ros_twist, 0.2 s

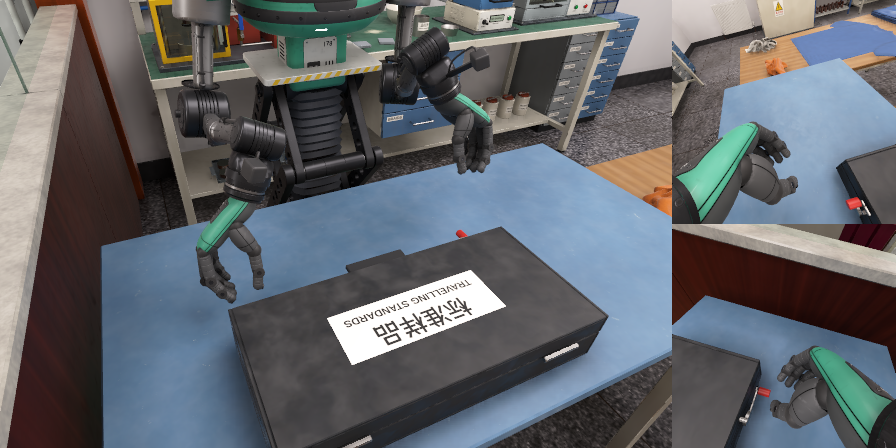R 476 -314 71, 41 18 -89, -10 -96 -25, 27, tips 15 25 125, 21 68 126, 4 68 126, -13 69 121, -27 71 109. L 414 141 144, 41 -15 -90, 9 -98 20, 28, tips 15 -25 125, 21 -68 126, 4 -68 125, -13 -69 121, -27 -71 109. Base. Camera 953 -377 546, -72 33 -61, 41 91 1

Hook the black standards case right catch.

right_twist: {linear: {x: 0.012, y: -0.014, z: -0.022}, angular: {x: 0.00, y: 0.00, z: 0.00}}
right_gripper: {position: 0.027}
right_thumb: {thumb_x: 0.000, thumb_y: 0.000, thumb_z: 0.000}
right_index: {index_x: 0.000, index_y: 0.000, index_z: 0.000}
right_middle: {middle_x: 0.000, middle_y: 0.000, middle_z: 0.000}
right_ring: {ring_x: 0.000, ring_y: 0.000, ring_z: 0.000}
right_little: {little_x: 0.000, little_y: 0.000, little_z: 0.000}
left_twist: {linear: {x: 0.000, y: 0.000, z: 0.000}, angular: {x: 0.00, y: 0.00, z: 0.00}}
left_gripper: {position: 0.028}
left_thumb: {thumb_x: 0.000, thumb_y: 0.000, thumb_z: 0.000}
left_index: {index_x: 0.000, index_y: 0.000, index_z: 0.000}
left_middle: {middle_x: 0.000, middle_y: 0.000, middle_z: 0.000}
left_ring: {ring_x: 0.000, ring_y: 0.000, ring_z: 0.000}
left_little: {little_x: 0.000, little_y: 0.000, little_z: 0.000}
cmd_vel: {linear: {x: 0.000, y: 0.000}, angular: {z: 0.00}}
